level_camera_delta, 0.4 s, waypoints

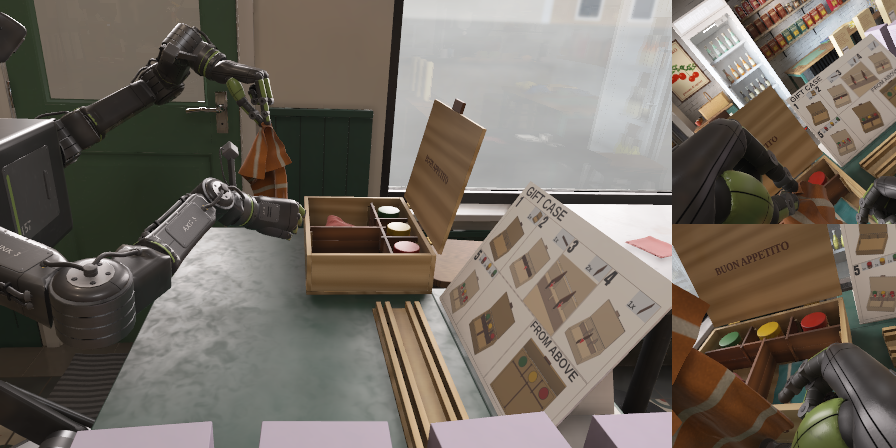R -92 396 980, 5 53 85, 100 0 -6, 21, tips 15 22 124, 15 72 125, 6 43 74, -10 40 66, -21 39 59. L -141 199 1017, 39 90 -17, -89 42 16, 0, tips 13 -42 124, 18 -55 127, 6 -45 63, -10 -43 56, -22 -42 51. Base. Camera 1347, 1 38 92, 100 -4 0

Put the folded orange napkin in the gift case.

R500502501500500500501t500500501i500501500m500500500r500500500l499500500 L500500500500500500500t503482493i502523490m500501501r500500500l500500500 B500500500
